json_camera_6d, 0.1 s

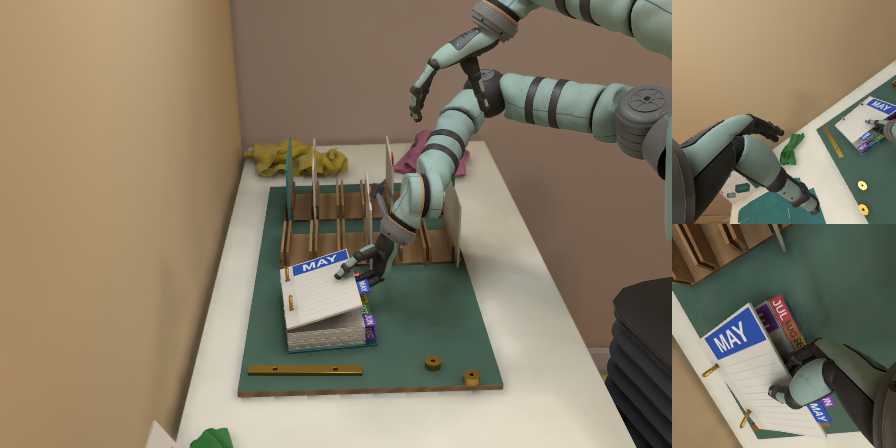R 11 97 1426, -89 42 -16, 28 79 54, 4, tips 12 29 104, 19 46 104, 5 45 105. L 159 -160 1132, 3 90 44, 97 -13 19, 81, tips 13 10 103, 18 -89 104, 3 -90 105. Base. Camera 800, -3 -90 -44
{"right": {"position": [0.011, 0.097, 1.426], "rotation": [-0.357, -0.437, 0.825, 0.277, 0.795, 0.541], "gripper": 0.004, "thumb": [0.012, 0.029, 0.104], "index": [0.019, 0.046, 0.104], "middle": [0.005, 0.045, 0.105]}, "left": {"position": [0.159, -0.160, 1.132], "rotation": [-0.226, -0.418, 0.880, 0.973, -0.128, 0.190], "gripper": 0.081, "thumb": [0.013, 0.010, 0.103], "index": [0.018, -0.089, 0.104], "middle": [0.003, -0.090, 0.105]}, "base": [0.000, 0.000, 0.000]}

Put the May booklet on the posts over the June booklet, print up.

{"right": {"position": [0.031, 0.096, 1.428], "rotation": [-0.358, -0.439, 0.824, 0.290, 0.787, 0.545], "gripper": 0.026, "thumb": [0.012, 0.019, 0.104], "index": [0.020, 0.059, 0.105], "middle": [0.005, 0.059, 0.105]}, "left": {"position": [0.159, -0.160, 1.132], "rotation": [-0.226, -0.419, 0.880, 0.974, -0.127, 0.190], "gripper": 0.081, "thumb": [0.013, 0.010, 0.103], "index": [0.018, -0.089, 0.104], "middle": [0.003, -0.090, 0.105]}, "base": [0.000, 0.000, 0.000]}
